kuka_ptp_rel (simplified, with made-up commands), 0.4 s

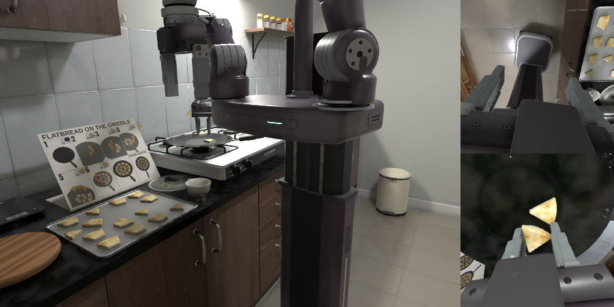R joints 117 52 12 82 0 34 21, -150 -601 189, 1 1 -100, -66 75 0, 39. L joints -32 10 6 111 0 53 32, 349 5 425, 0 0 -100, 0 -100 0, 94. Torso joints 881. Base. Camera 709 532 464, -64 -72 -26, -74 67 -4

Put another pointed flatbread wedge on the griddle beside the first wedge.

R: PTP_REL {A1 3.19, A2 9.36, A3 -5.08, A4 -13.41, A5 -0.32, A6 9.40, A7 4.76}
R: GRIP(34.8)
L: PTP_REL {A1 0.09, A2 -0.01, A3 0.01, A4 0.03, A5 0.03, A6 -0.03, A7 -0.10}
